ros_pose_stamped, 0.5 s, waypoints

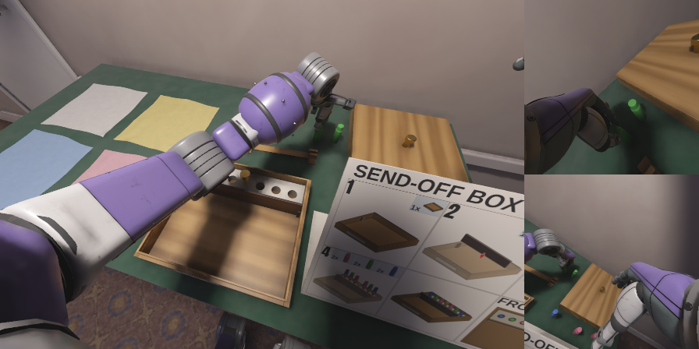R 447 -208 1143, 0 0 -100, 100 0 0, 96, tips 15 -12 123, 21 106 124, 4 106 125, -13 107 122. L 675 4 846, 0 0 -100, -98 20 0, 11, tips 16 -32 124, 23 -60 126, 7 -56 125, -10 -41 61. Base. Head 18 55. Camera 166 22 1263, 54 18 -82, 31 -95 0
right_pose: {position: {x: 0.4467, y: -0.2085, z: 1.1431}, orientation: {x: -0.707, y: -0.707, z: -0.001, w: 0.001}}
right_gripper: {position: 0.0960}
right_thumb: {thumb_x: 0.0149, thumb_y: -0.0120, thumb_z: 0.1231}
right_index: {index_x: 0.0211, index_y: 0.1056, index_z: 0.1242}
right_middle: {middle_x: 0.0039, middle_y: 0.1063, middle_z: 0.1253}
right_ring: {ring_x: -0.0125, ring_y: 0.1067, ring_z: 0.1216}
left_pose: {position: {x: 0.6748, y: 0.0042, z: 0.8457}, orientation: {x: 0.631, y: -0.775, z: 0.001, w: 0.002}}
left_gripper: {position: 0.0105}
left_thumb: {thumb_x: 0.0158, thumb_y: -0.0321, thumb_z: 0.1240}
left_index: {index_x: 0.0234, index_y: -0.0596, index_z: 0.1255}
left_middle: {middle_x: 0.0066, middle_y: -0.0558, middle_z: 0.1252}
left_ring: {ring_x: -0.0097, ring_y: -0.0405, ring_z: 0.0609}
base: {forward: 0.0000, left: 0.0000, turn_left: 0.000}
head: {pan: 0.315, tilt: 0.962}

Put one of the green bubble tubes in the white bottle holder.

right_pose: {position: {x: 0.4468, y: -0.2085, z: 1.1431}, orientation: {x: -0.707, y: -0.707, z: 0.000, w: 0.002}}
left_pose: {position: {x: 0.6746, y: 0.0042, z: 0.8752}, orientation: {x: 0.631, y: -0.775, z: 0.001, w: 0.002}}
left_gripper: {position: 0.0000}
left_thumb: {thumb_x: 0.0162, thumb_y: -0.0389, thumb_z: 0.1224}
left_index: {index_x: 0.0231, index_y: -0.0567, index_z: 0.1247}
left_middle: {middle_x: 0.0063, middle_y: -0.0514, middle_z: 0.1231}
left_ring: {ring_x: -0.0097, ring_y: -0.0416, ring_z: 0.0572}
base: {forward: 0.0001, left: 0.0000, turn_left: 0.000}
